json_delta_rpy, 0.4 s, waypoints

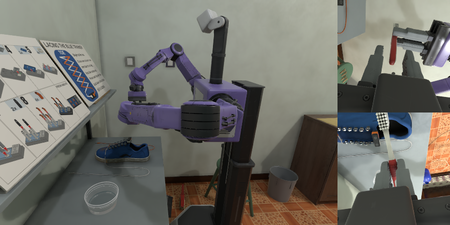R 450 -44 249, -1 34 -94, -100 -4 0, 13. L 447 39 274, 3 -93 -37, 2 -37 93, 34. Base. Camera 321 885 567, -4 -95 -31, -100 4 2

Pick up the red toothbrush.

{"right": {"position": {"x": -0.2, "y": 0.6, "z": 0.2}, "grip": 0.00}, "left": {"position": {"x": 1.1, "y": -42.8, "z": -17.6}, "rotation": {"roll": -0.1, "pitch": 0.0, "yaw": 0.2}}}
